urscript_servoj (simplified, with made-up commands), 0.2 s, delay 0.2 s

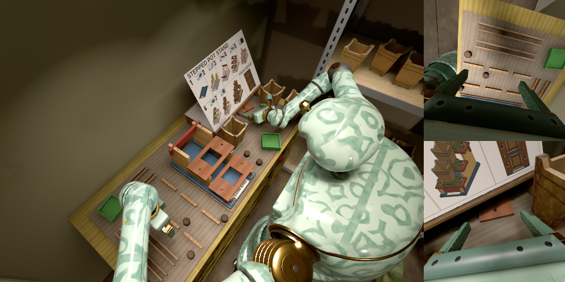R joints 88 69 -124 124 17 -84 -38, 493 -380 862, 81 -29 -51, -34 -94 -1, 110. L joints 119 69 -106 118 132 -108 -8, 425 332 1005, 0 0 -100, 100 0 0, 110. Torso joints 296. Base. Camera 148 371 1739, 37 -44 -82, -79 -61 -3
right: servoj([1.5437, 1.2045, -2.1655, 2.1696, 0.2948, -1.4658, -0.6682])
right: rq_move(1)
left: servoj([2.0783, 1.2078, -1.8573, 2.0516, 2.3012, -1.8872, -0.1459])
left: rq_move(0)
set_torso([0.296])
set_base([0.000, 0.000, 0.0000])

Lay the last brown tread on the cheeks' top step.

right: servoj([1.5347, 1.1891, -2.1691, 2.1290, 0.2754, -1.4377, -0.6726])
